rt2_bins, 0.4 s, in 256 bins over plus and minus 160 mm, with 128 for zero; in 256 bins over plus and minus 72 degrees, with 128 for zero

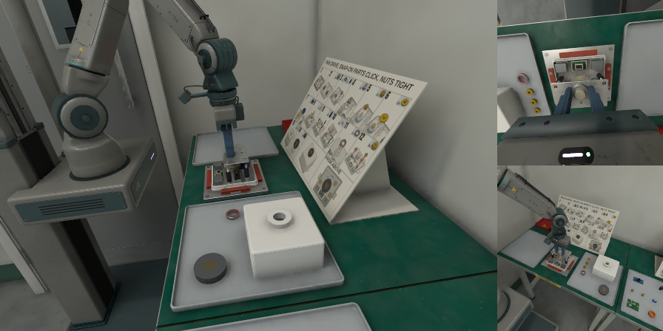R 443 -113 93, 0 -1 -100, -1 100 -1, 31. Base. Camera 447 -750 376, 6 88 -47, 99 -11 -9

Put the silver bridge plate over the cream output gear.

0 128 129 120 128 128 128 255 128 128 128
